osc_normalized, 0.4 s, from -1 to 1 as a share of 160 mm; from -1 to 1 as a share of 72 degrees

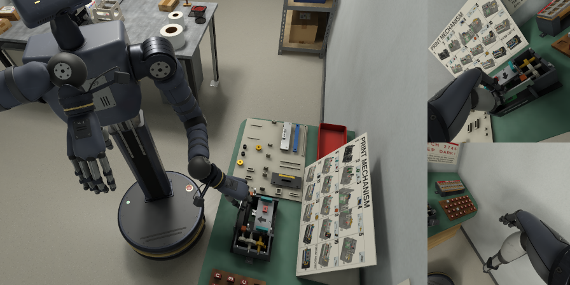R 435 73 476, 0 0 -100, 100 0 0, 96, tips 15 -12 123, 21 106 124, 4 106 125, -13 107 122, -28 104 102. L 431 386 92, 6 11 -99, -43 -89 -13, 0, tips 15 -41 124, 25 -52 126, 6 -54 125, -10 -43 56, -22 -41 51. Base. Camera 861 269 1020, -61 7 -79, 22 97 -8

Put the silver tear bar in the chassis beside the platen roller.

[0.000, 0.000, 0.000, 0.000, 0.000, 0.000, -1.00, 0.000, 0.000, 0.000, 0.000, 0.000, 0.000, 0.000, 0.000, 0.000, 0.000, 0.000, 0.000, 0.000, 0.000, 0.000, 0.002, 0.003, -0.061, 0.000, 0.000, 0.000, 1.00, 0.000, 0.000, 0.000, 0.000, 0.000, 0.000, 0.000, 0.000, 0.000, 0.000, 0.000, 0.000, 0.000, 0.000, 0.000, 0.000, 0.000, 0.000]
